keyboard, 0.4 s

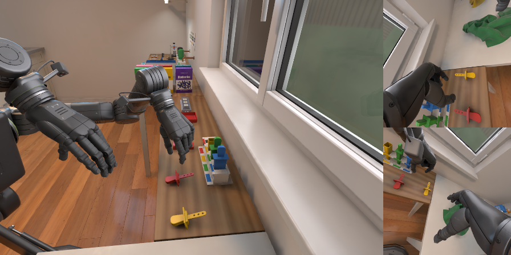R -221 277 344, 0 100 0, 98 0 -21, 96, tips 15 -12 123, 21 106 124, 4 106 125, -13 107 122, -28 104 102. L -38 353 467, 6 100 5, -63 0 77, 26, tips 15 -19 124, 15 -75 125, 7 -43 75, -10 -40 66, -22 -39 60. Camera 539, 1 49 87, 100 -2 0

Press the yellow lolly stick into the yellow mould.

L> a14 f52 s64 i9 e16 l15 x1
